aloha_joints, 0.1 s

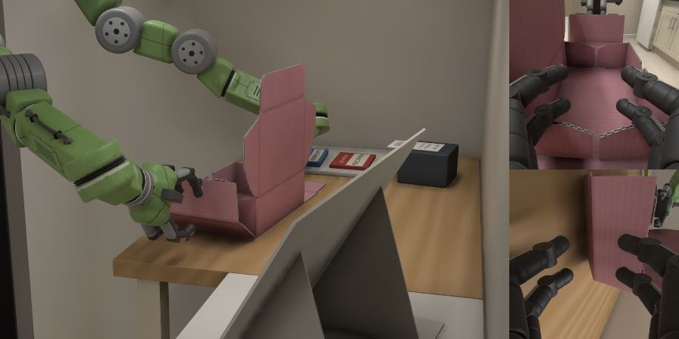R joints 31 17 53 12 110 -140 -57, 539 -240 80, 6 88 -47, 3 47 88, 44, tips 18 -30 146, 18 30 147, -18 30 147, -18 -30 147. L joints 17 33 29 5 124 -133 22, 567 98 92, -6 -99 -13, -100 7 -1, 48, tips 19 32 146, 18 -32 147, -18 -32 146, -18 32 147. Torso joints 702. Base. Camera 1074 -1336 464, -34 91 -25, 94 35 0
[0.289, 0.581, 0.500, 0.080, 2.160, -2.324, 0.375, 0.38, 0.019, 0.032, 0.146, 0.018, -0.032, 0.147, -0.018, -0.032, 0.146, -0.018, 0.032, 0.147, 0.536, 0.292, 0.919, 0.207, 1.925, -2.440, -1.003, 0.35, 0.018, -0.030, 0.146, 0.018, 0.030, 0.147, -0.018, 0.030, 0.147, -0.018, -0.030, 0.147, 0.702, 0.000, 0.000, 0.000]

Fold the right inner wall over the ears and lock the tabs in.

[0.290, 0.573, 0.510, 0.071, 2.167, -2.332, 0.382, 0.39, 0.019, 0.032, 0.146, 0.018, -0.033, 0.147, -0.018, -0.030, 0.146, -0.018, 0.034, 0.147, 0.506, 0.284, 0.850, 0.238, 1.957, -2.395, -1.039, 0.37, 0.018, -0.032, 0.146, 0.018, 0.032, 0.147, -0.018, 0.032, 0.147, -0.018, -0.032, 0.147, 0.699, 0.000, 0.000, 0.000]
